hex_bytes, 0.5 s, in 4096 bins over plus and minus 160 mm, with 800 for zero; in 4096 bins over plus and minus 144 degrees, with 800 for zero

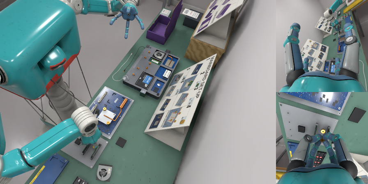R -136 793 255, -1 100 -1, 54 0 -84, 9, tips 0 -10 124, 11 0 123, 0 13 123, -12 0 123. L -9 551 727, -7 7 -100, -100 -5 7, 126, tips 0 73 123, 73 0 123, 0 -73 123, -73 0 123. Base. Camera 866, 6 84 54, 100 -8 0

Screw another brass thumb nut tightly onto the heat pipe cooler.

A0556C80B7F9800558FFF800800800800800800800800800800800800800800800800800800000800800800800800800800800800800800800800800800
